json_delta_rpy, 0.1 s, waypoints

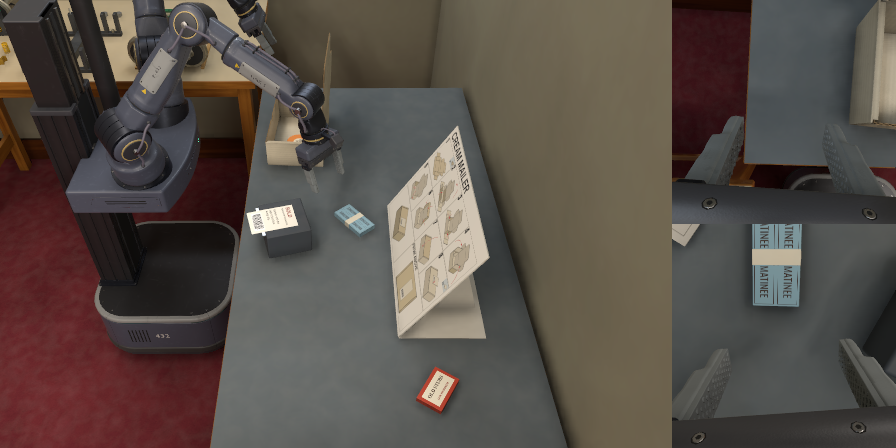R 574 -264 884, 21 -9 -97, -71 -70 -9, 81. L 399 280 964, 47 -3 -88, -5 -100 1, 60. Base. Camera 580 -1431 1873, 1 71 -70, 100 -1 0

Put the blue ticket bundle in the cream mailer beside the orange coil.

{"right": {"position": {"x": 30.2, "y": -9.9, "z": -19.8}, "rotation": {"roll": -0.4, "pitch": 0.8, "yaw": -2.0}}, "left": {"position": {"x": -0.6, "y": 0.4, "z": -0.1}, "rotation": {"roll": 0.6, "pitch": -0.2, "yaw": 0.4}}, "base": {"forward": 0.4, "left": 0.6, "turn_left": 0.0}}
